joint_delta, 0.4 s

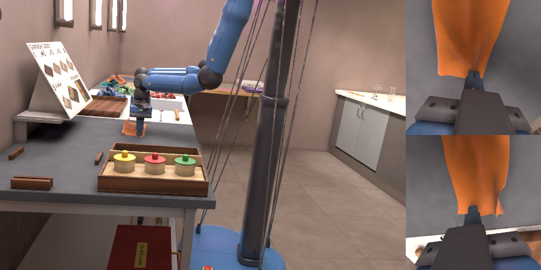R joints -11 13 73 0 -85 -92, 503 -134 873, 1 0 -100, 97 23 1, 0. L joints -22 9 76 0 -85 -55, 455 62 864, 0 0 -100, -97 -23 0, 2. Torso joints 840. Base. Camera 124 1554 1286, 3 -97 -26, -99 -6 10

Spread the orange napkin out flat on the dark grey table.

R499497504499508501532 L500501491500506500501 B500500500
